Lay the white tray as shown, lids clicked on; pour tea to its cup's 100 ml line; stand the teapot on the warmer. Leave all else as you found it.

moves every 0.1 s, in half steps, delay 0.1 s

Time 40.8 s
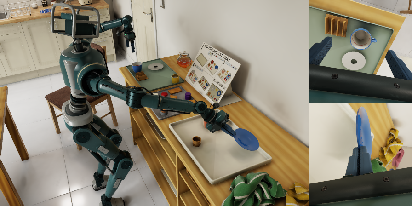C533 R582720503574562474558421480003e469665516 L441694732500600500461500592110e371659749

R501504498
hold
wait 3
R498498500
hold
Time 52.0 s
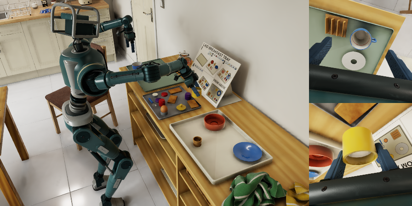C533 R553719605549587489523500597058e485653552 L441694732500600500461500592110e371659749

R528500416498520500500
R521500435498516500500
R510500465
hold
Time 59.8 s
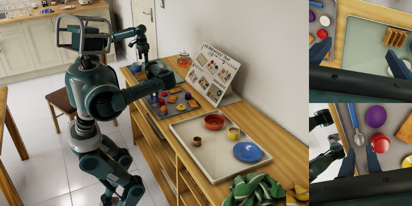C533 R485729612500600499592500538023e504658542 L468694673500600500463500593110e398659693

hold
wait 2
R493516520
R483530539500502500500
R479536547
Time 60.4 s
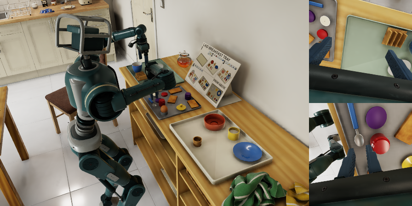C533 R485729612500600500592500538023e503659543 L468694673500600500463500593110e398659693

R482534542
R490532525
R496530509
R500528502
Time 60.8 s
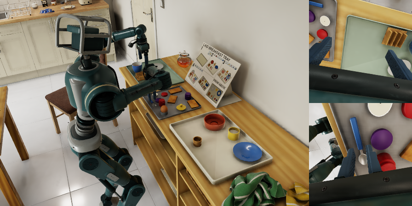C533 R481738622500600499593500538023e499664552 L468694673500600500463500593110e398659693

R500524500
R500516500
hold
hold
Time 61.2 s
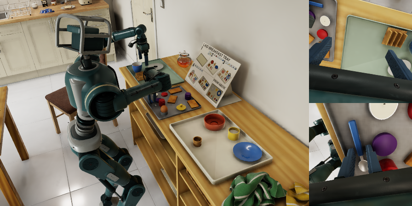C533 R481743622500600499593500538023e498667552 L468694673500600500463500593110e398659693

R500498500502500500495
hold
R500500500500500500495
hold
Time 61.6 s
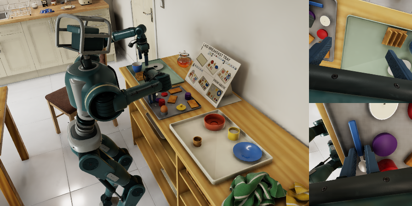C533 R481743622501600500593499538018e498667552 L468694673500600500463500593110e398659693

R500500500500500500496
hold
hold
hold
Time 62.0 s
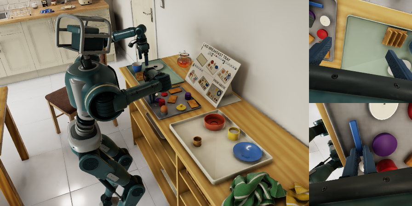C533 R481743622500600500593499538011e498667552 L468694673500600500463500593110e398659693

R500488500500500500497
R501472498500498500500
R505440488500488500500
R511414479500478500500
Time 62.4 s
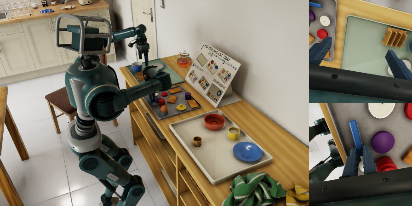C533 R481739621501600500592499539011e499666551 L468694673500600500463500593110e398659693

R518402466500472500500
R525406454500470500500
R531412445498470500500
R536420437498470500500
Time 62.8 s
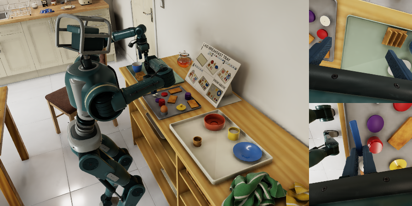C533 R486718613500600501582499557011e503655543 L468694673500600500463500593110e398659693

R539430428500472500500
R544438423500472500500
R547446418498472500500
R548452413498472499500
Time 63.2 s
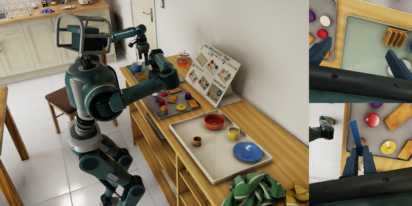C533 R495703598500600501568499573011e507648526 L468694673500600500463500593110e398659693

R550460411500472498500e503486408
R551470409500474500500e499492405
R552478406498474500500
R554484404498474500500
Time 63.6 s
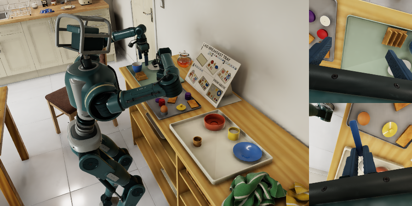C533 R505696578500600501552499585011e508646506 L468694673500600500463500593110e398659693

R554488404500474498500
R554494404500474498500
R552500404498474500500
R554504406498474500500
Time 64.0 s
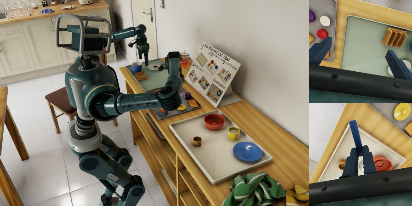C533 R517694558500600501535499594011e505649487 L468694673500600500463500593110e398659693

R554512406498474499500e472518431
R552518406500472498500e469516436
R552526406500472498500
R551534409498472500500
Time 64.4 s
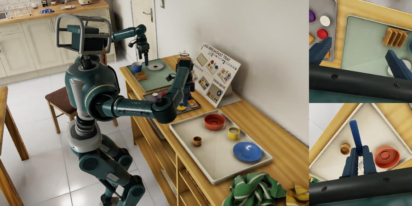C533 R528696538500600501515499599011e500654471 L468694673500600500463500593110e398659693

R550542413498470500500
R549550415500468498500
R546560420500468498500
R541570428498468499500
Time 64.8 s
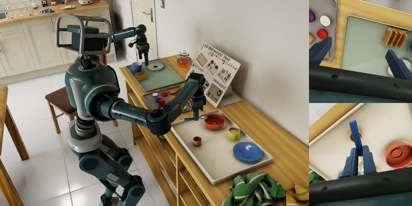C533 R538706519500600501493499600011e494660461 L468694673500600500463500593110e398659693

R534580440498466499500
R529586451500466500500
R520580464500472500500
R512566476500478498500e495512497
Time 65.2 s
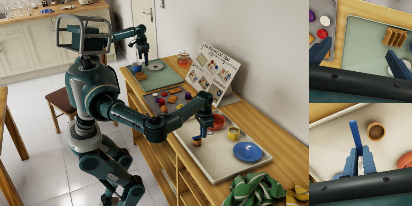C533 R545721508500600500472500596011e491666457 L468694673500600500463500593110e398659693

R506536490500488498500e500504498
R501512498e500500500
Re500500500
hold
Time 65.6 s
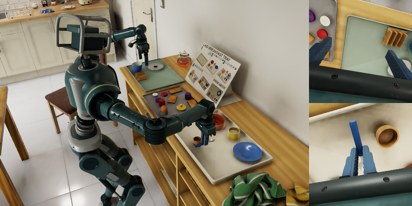C533 R546730504500600500463500593011e490667456 L468694673500600500463500593110e398659693

R500502500
R501518498
R501538496
R500546498
R500544500
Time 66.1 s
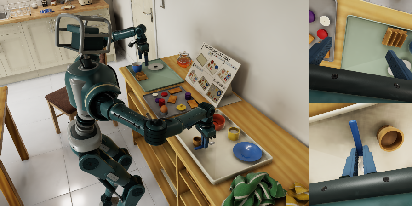C533 R547734504500600500463500593011e490668456 L468694673500600500463500593110e398659693

R500534500
R500524498500500500512
R500512500
R500504500
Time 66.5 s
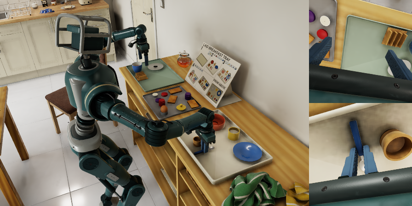C533 R547742504500600500463500593018e491671457 L468694673500600500463500593110e398659693

hold
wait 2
R500482500
R498466509500500500540
R490454548500508500540
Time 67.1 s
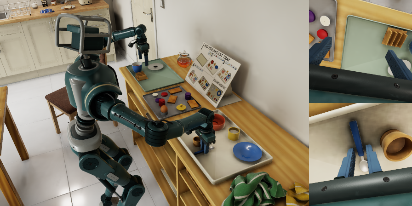C533 R547741504500600500463500593023e491670457 L468694673500600500463500593110e398659693

R478454592500516500540e531484531
R471454619500522500540e540480550
R468458626500522502540
R469464628500522502538
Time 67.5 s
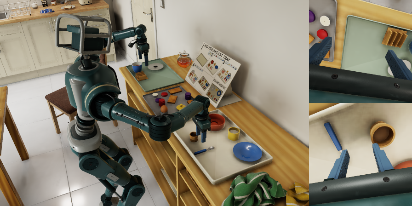C533 R543732520500600500472500596053e496667463 L468694673500600500463500593110e398659693

R469470630500522500500
R468476632500522500500
R468480632502522501500
R468488632502522501500e534490607
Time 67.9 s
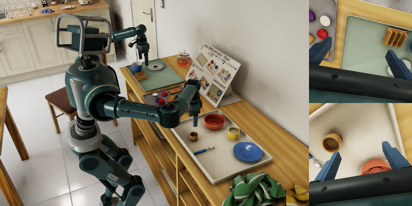C533 R536725548500600499488501599089e505665480 L468694673500600500463500593110e398659693

R468494632500522500500e524488611
R468500632500522500500 Le500500500
R468506632500522500500
R470512632502522500500
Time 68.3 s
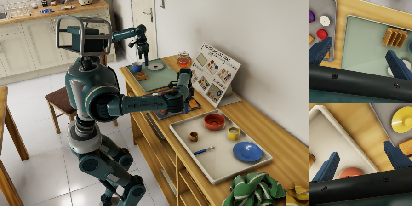C533 R529723576500600499504501600091e511663504 L468694674500600500463500593110e398660693

R470522625502522500500
R475520605502518500500
R482518577502514500500
R491510539
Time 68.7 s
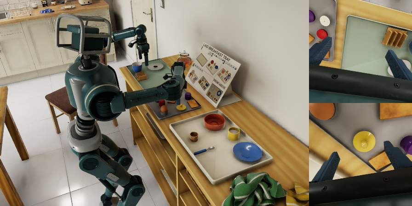C533 R523727602500600499520501598091e508665529 L468694674500600500463500593110e398659693

hold
R502500500
hold
hold
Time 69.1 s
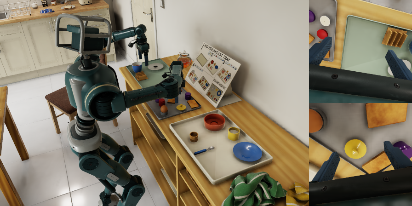C533 R521728607500600500523500597091e507666534 L468694673500600500463500593110e398659693

B501503507
B502507518
B504513531
B505517544
